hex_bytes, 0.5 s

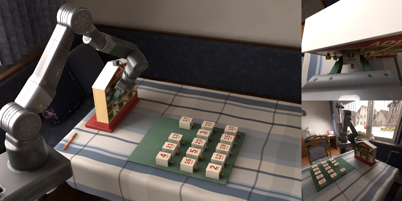R -203 962 1647, -49 85 21, 39 0 92, 53. Base. Camera 1134, -2 52 85, 100 5 0

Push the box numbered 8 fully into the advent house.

6C97FC74D7EB8B281285B800800800
